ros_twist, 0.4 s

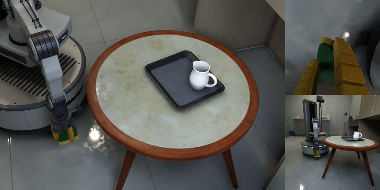R 354 -190 134, 0 0 -100, -98 18 0, 52. Camera 1043 -841 1438, -29 59 -75, 88 47 3

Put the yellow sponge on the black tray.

twist: {linear: {x: 0.025, y: -0.022, z: 0.150}, angular: {x: 0.00, y: 0.00, z: 0.00}}
gripper: {position: 0.048}
